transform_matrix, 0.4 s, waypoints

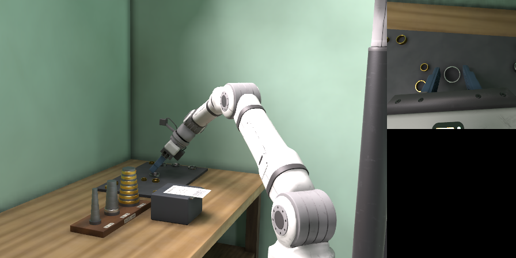R 659 -486 43, 63 15 -76, 22 -97 0, 46. Base. Camera -77 1003 465, 36 -92 -17, -93 -37 2
matrix: 0.745 0.225 0.628 0.659 0.170 -0.974 0.147 -0.486 0.645 -0.002 -0.764 0.043; gripper: 0.046
base: 0.000 0.000 0.000

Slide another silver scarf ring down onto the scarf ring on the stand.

matrix: 0.745 0.225 0.628 0.658 0.171 -0.974 0.146 -0.485 0.644 -0.001 -0.765 0.027
